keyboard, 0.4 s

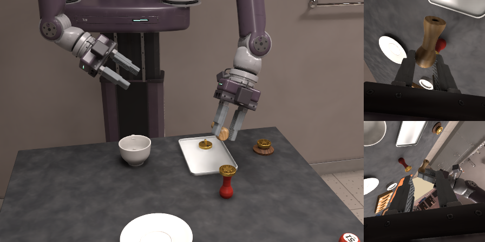R -134 370 1001, 83 55 -14, 47 -52 71, 39. L 103 464 872, -32 87 -38, 91 39 15, 32. Camera 610, 0 44 90, 100 0 0

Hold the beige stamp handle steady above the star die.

R> d61 f27 s36 i15 e7 l3 L> a64 r33 w23 k12 e4 j6 x10
